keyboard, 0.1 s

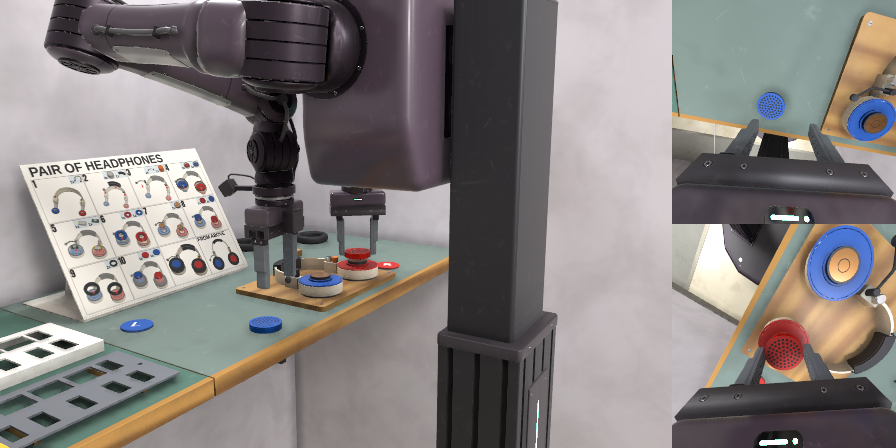R 40 306 1274, 0 100 0, -100 0 -7, 54. L -102 289 1022, 0 100 0, 46 0 89, 71. Base. Camera 375, 0 20 98, 100 1 0

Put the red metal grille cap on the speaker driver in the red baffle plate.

R> f3 x10
